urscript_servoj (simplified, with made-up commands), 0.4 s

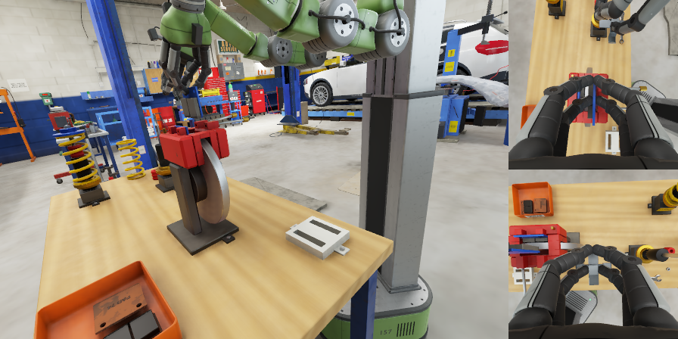R joints -31 25 58 39 141 119 -134, 615 137 349, 34 24 -91, 58 -82 0, 0, tips 19 -7 146, 18 6 146, -18 14 146, -18 -14 146. L joints 24 -7 93 36 91 -144 84, 552 268 359, 31 -43 -85, -81 -59 0, 0, tips 18 6 146, 18 -7 146, -18 -6 147, -18 10 147. Torso joints 739. Base. Camera 430 839 331, -2 -95 -32, -99 6 -11
right: servoj([-0.5484, 0.4443, 1.0040, 0.6776, 2.4622, 2.0832, -2.3334])
right: rq_move(255)
right: set_thumb([0.019, -0.007, 0.146])
right: set_index([0.018, 0.006, 0.146])
right: set_middle([-0.018, 0.014, 0.146])
right: set_ring([-0.018, -0.014, 0.146])
left: servoj([0.4256, -0.1175, 1.6199, 0.6268, 1.5885, -2.5166, 1.4742])
left: rq_move(255)
left: set_thumb([0.018, 0.006, 0.146])
left: set_index([0.018, -0.007, 0.146])
left: set_middle([-0.018, -0.006, 0.147])
left: set_ring([-0.018, 0.010, 0.147])
set_torso([0.739])
set_base([0.000, 0.000, 0.0000])

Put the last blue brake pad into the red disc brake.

right: set_thumb([0.019, -0.005, 0.146])
right: set_index([0.018, 0.002, 0.145])
right: set_middle([-0.018, 0.010, 0.145])
right: set_ring([-0.018, -0.010, 0.145])
left: servoj([0.4244, -0.1495, 1.5794, 0.6777, 1.5508, -2.4770, 1.4199])
left: set_thumb([0.018, 0.004, 0.145])
left: set_index([0.018, -0.003, 0.145])
left: set_middle([-0.018, -0.001, 0.144])
left: set_ring([-0.018, 0.006, 0.145])
set_base([0.000, 0.000, -0.0001])
